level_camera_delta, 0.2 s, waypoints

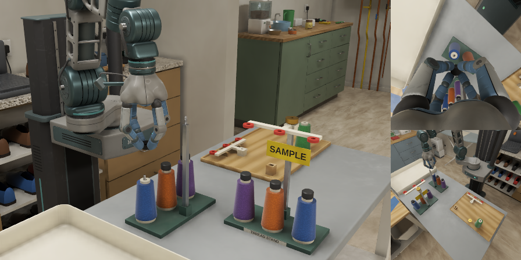R -109 375 1005, 3 100 -1, 74 -1 67, 19, tips 0 -18 157, 19 0 157, 0 20 157, -20 0 157. Base. Camera 1398, 0 33 94, 100 -1 0

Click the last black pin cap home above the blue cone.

R497523494501500503485t500512494i484501492m498480490r519501490 B500500500
